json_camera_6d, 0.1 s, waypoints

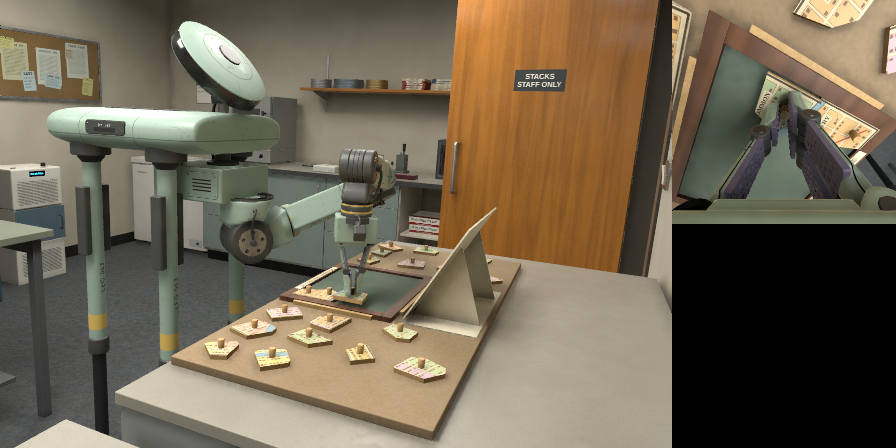R 35 126 1117, -4 98 20, -100 -3 -7, 8. Base. Camera 403, 4 -98 -20
{"arm": {"position": [0.035, 0.126, 1.117], "rotation": [0.058, 0.199, -0.978, -0.997, -0.030, -0.065], "gripper": 0.008}, "base": [0.000, 0.000, 0.000]}

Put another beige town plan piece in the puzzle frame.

{"arm": {"position": [0.035, 0.132, 1.118], "rotation": [0.058, 0.194, -0.979, -0.997, -0.031, -0.065], "gripper": 0.000}, "base": [-0.001, 0.000, 0.000]}
